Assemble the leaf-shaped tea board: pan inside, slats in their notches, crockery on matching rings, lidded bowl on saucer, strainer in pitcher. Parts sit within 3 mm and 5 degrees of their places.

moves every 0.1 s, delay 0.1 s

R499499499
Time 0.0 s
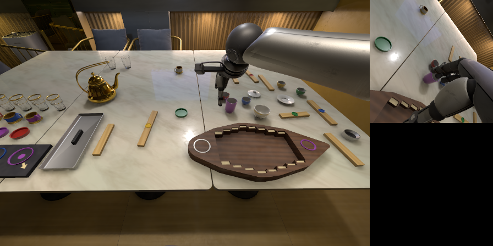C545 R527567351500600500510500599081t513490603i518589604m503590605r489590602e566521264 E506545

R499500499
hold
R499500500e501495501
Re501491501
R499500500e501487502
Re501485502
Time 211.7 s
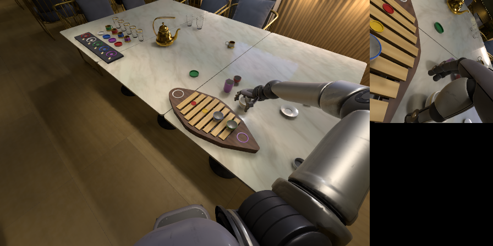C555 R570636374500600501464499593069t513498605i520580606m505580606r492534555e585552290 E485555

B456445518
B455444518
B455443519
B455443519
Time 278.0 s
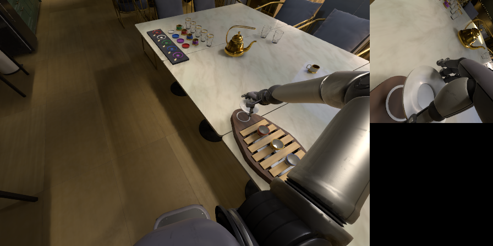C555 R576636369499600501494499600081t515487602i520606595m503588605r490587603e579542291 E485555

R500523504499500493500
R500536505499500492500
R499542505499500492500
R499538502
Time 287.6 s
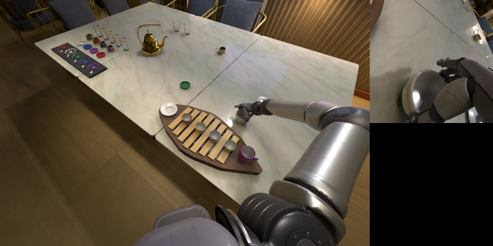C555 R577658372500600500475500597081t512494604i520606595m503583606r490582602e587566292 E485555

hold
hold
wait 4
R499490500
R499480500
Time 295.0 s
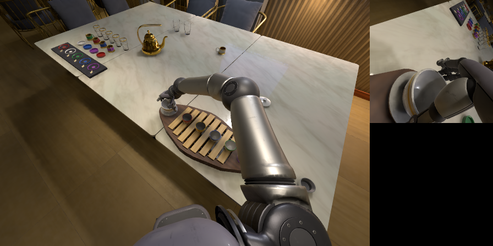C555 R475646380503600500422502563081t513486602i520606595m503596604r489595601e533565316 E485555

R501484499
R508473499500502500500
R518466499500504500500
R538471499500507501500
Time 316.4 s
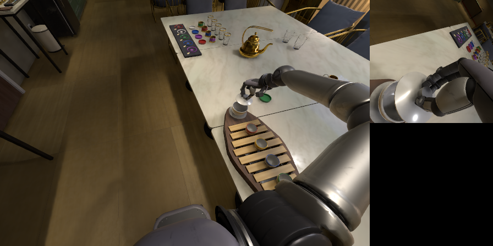C555 R571624376500600500454500589013t513524604i518550605m504551605r491534556e589555287 E485555

R498515500500500499500
R498521501499500499500
R498523501499500498500
R498521500
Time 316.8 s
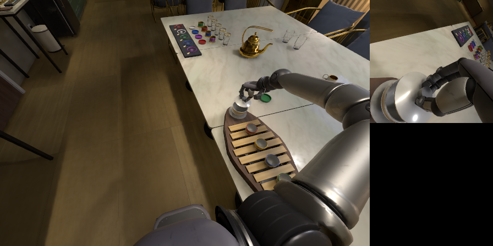C555 R571629376500600499454501589013t513524605i518550605m504551605r491534556e589556288 E485555

R499518499
R499511499
hold
hold
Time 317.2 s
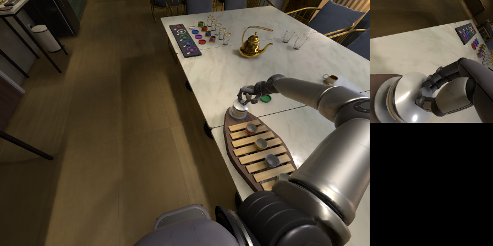C555 R571635376501600499454502589013t513524605i518550605m504551605r491534556e588558290 E485555

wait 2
R499502499
R499506499
R499508499
R499508499
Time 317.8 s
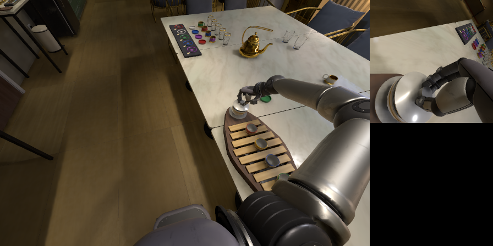C555 R571636376501600499454502589013t513524604i518550605m504551605r491534556e588559290 E485555

R499505500501500500500
hold
hold
hold
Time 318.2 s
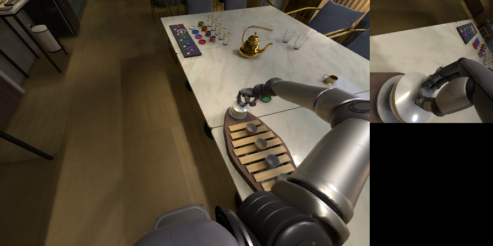C555 R570638376501600499454501589013t513524605i518550605m504551605r491534556e587560291 E485555

hold
hold
R500499498
hold
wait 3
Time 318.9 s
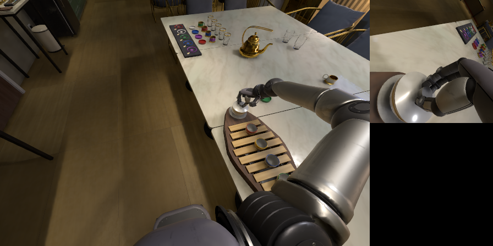C555 R571638376501600500454501589013t513525604i518550605m504551605r491534556e588560291 E485555

R499500499t500501500i500501500m500501500
Rt501500500i500499500m500499500
Rt500498500i500501500m500501500
Rt500497500i500502500m500502500
Rt500496500i499504500m500504500
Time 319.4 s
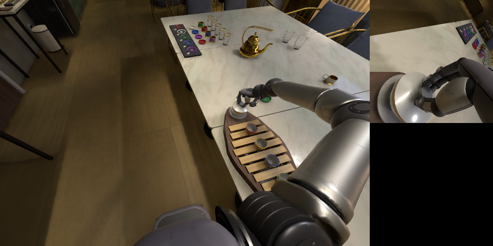C555 R571638376501600500454501589016t513523605i518551605m504551605r491534556e588560291 E485555

Rt500493500i500509500m500509500
Rt500495500i501509500m501508500
Rt499497500i502506500m501506500
Ri502503500
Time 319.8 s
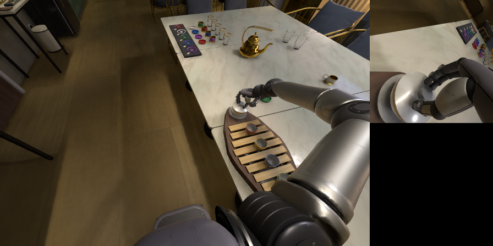C555 R571638376501600500454501589030t513517605i518560605m504560605r491534556e588560291 E485555

hold
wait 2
R499493500t500497500i500504500m500504500
R499486499t500489500i500512500m500513500
R499477497500501500500t500480500i500520500m500520500
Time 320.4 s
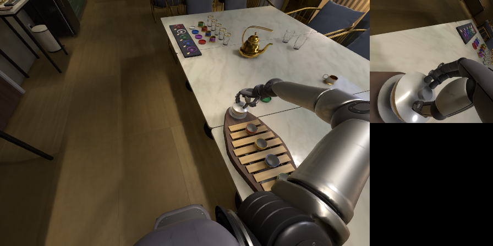C555 R571638376501600500454501589033t512516605i520562605m505562605r491534556e588560291 E485555

R499471492500502500500t500481500i500518500m500519500
R500471481500505500500
R501476471500508501500
R501483468500509501500
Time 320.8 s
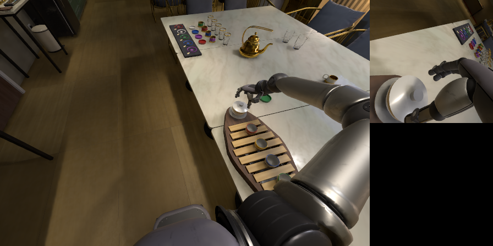C555 R571630374501600500456501590074t512496605i520583606m505583605r491534556e589555287 E485555

R500489472500508502500e509482475
R500493482e505489484
Re503496491
R499499496500501500500
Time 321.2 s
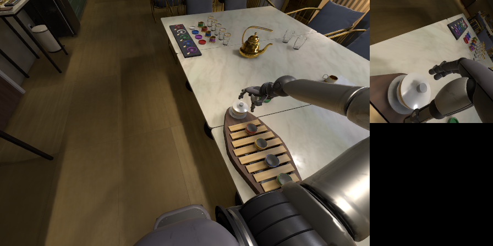C555 R571626366500600500463500593076t512495605i520583605m505584605r491534556e592549279 E485555

hold
R499499499
hold
hold
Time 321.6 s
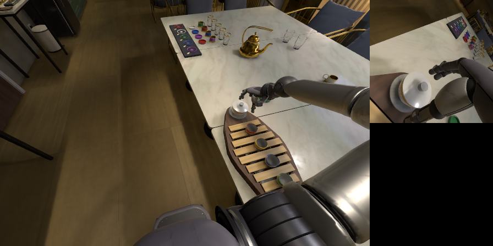C555 R571626365500600500464500593076t512495605i520583605m505584605r491534556e592548278 E485555

B495500494
B487501483
B477503470
B469504459
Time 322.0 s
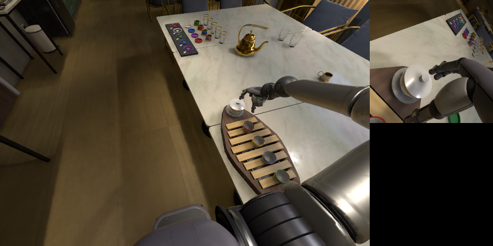C555 R571626364500600500464500593076t512495605i520583605m505584605r491534556e591548279 E485555

B461504449
B454505440
B449507432
B446508427
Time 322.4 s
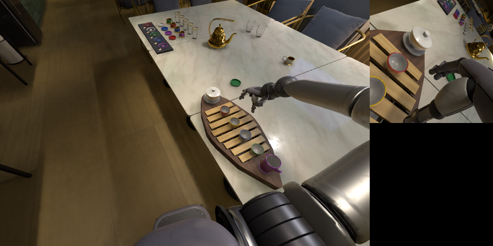C555 R571626364500600500464500593076t512495605i520583605m505584605r491534556e590548283 E485555

B443509424
B442509423
B443508424
B446508427
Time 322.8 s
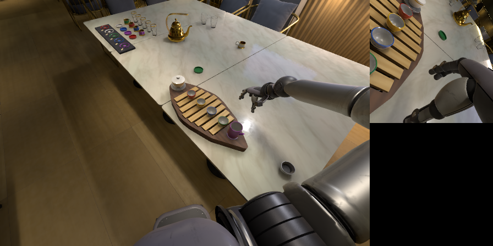C555 R571626365499600500464500593076t512495605i520583605m505584605r491534556e589548284 E485555

B449507432
B454506438
B460505446
B468504457
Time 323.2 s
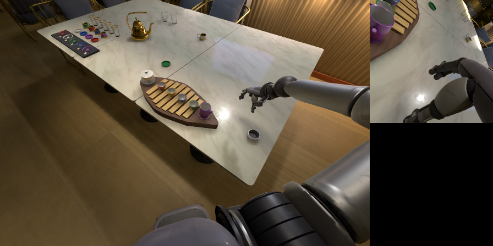C555 R571625365499600500464499593076t512495605i520583605m505584605r491534556e590548283 E485555

B476503468
B485502480
B494501492
hold
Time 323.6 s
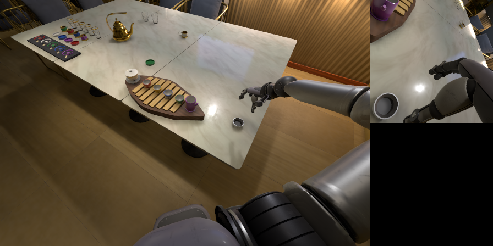C555 R571625365499600501464499593076t512495605i520583605m505584605r491534556e592548280 E485555

hold
R499509500 B500500500
R500518498
R500535499
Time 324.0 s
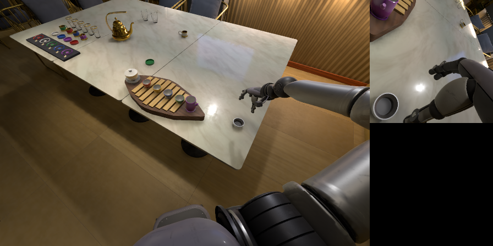C555 R571627365500600500464500593076t512495605i520583605m505584605r491534556e592548278 E485555

R500549500500501500500
R500560501
R500562500
R501554499
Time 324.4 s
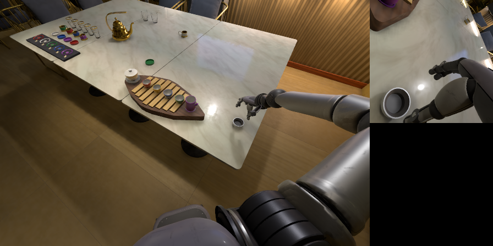C555 R571642365500600500465500594076t512495605i520583605m505584605r491534556e592554283 E485555

R501542499
R500526498
hold
hold
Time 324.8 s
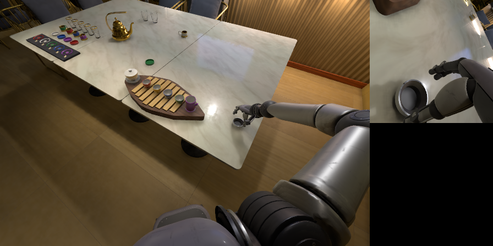C555 R571655365500600500465500594076t512495605i520583605m505584605r491534556e591563288 E485555

hold
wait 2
R500506499500500499500
R500512499
R500516499
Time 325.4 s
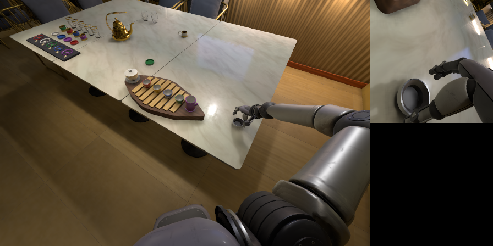C555 R572656365500600500465500594076t512495605i520583605m505584605r491534556e591564288 E485555

R500516499
R500511499
R499506499500501500500
R499502499
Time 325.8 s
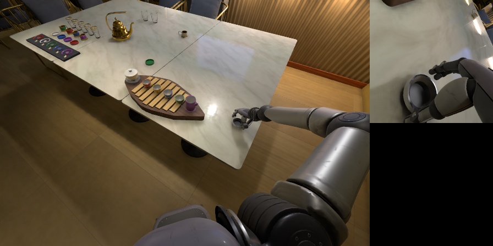C555 R572662365500600500465500594076t512495605i520583605m505584605r491534556e590568289 E485555

hold
hold
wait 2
Rt501504500i498498500m498494500
Rt501505500i498495501m498489500
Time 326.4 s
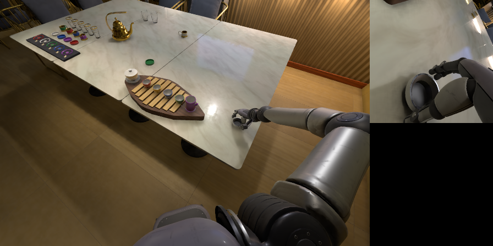C555 R572662365500600500466500594076t512495605i520583605m505584605r491534556e590568290 E485555

Rt501506500
Rt501508499i500495500m500493500
Rt501507500i500498500
Ri500498500
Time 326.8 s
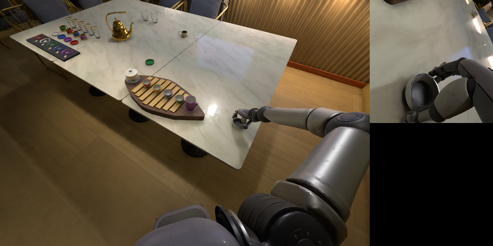C555 R572662365500600500466500594059t514503605i518577606m503573605r491534556e590568290 E485555

Rt501503500i500497500
Rt501504500i500497500m500498501
Rt500505499m500497500
Rt500506499i500498499m500496500
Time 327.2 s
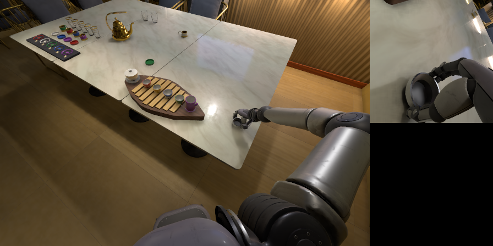C555 R572662365500600500466500594056t515506605i518575606m503573606r491534556e590568290 E485555

Ri500499499m500495499
Rt499506500m500494499
hold
hold
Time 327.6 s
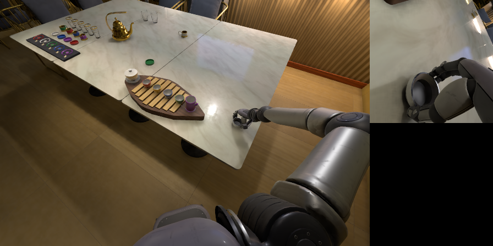C555 R572662365500600500466500594055t515506604i518575605m503572605r491534556e590568290 E485555

R499491499t498501501i500495501m501500500
R499481499i499492501
R499465500t497502501i499491500m501499500
R499452500t498504501i499491500
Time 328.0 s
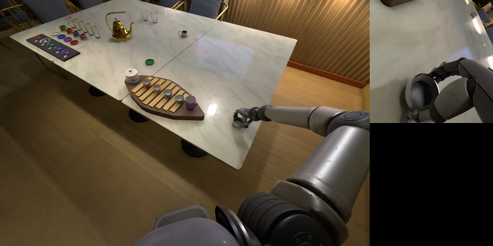C555 R572659365500600500466500594056t513504605i518572606m504573605r491534556e590566289 E485555

R497438500500499500500t499508501i500494500e505465482
R492431501t501510500i500496499e503463481
R475439506500495500500
R456452513500492500500
